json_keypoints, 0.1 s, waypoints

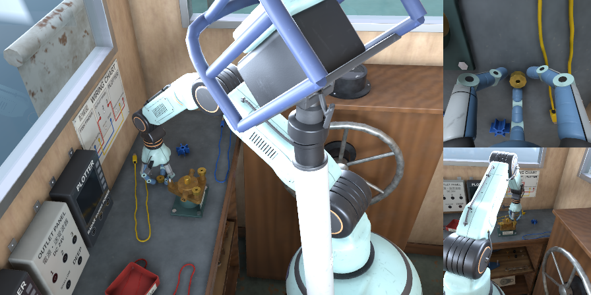R 572 -31 16, 0 1 -100, 100 -7 0, 35, tips 0 -25 146, 23 13 147, -21 13 146. Base. Camera -201 651 1010, 45 -60 -66, -83 -56 -5
{"arm": {"points": [572.7, -32.6, 136.2, 544.8, -29.6, 16.3, 599.7, -33.1, 16.1], "thumb": [0.0, -25.4, 146.2], "index": [23.0, 12.9, 146.7], "middle": [-21.0, 13.0, 146.1]}, "base": [0.0, 0.0, 0.000]}

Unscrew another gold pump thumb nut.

{"arm": {"points": [572.6, -32.6, 136.3, 541.8, -29.4, 16.4, 602.6, -33.3, 16.1], "thumb": [0.0, -28.5, 146.2], "index": [25.5, 14.2, 146.7], "middle": [-24.6, 14.9, 146.1]}, "base": [-0.2, 0.0, 0.000]}
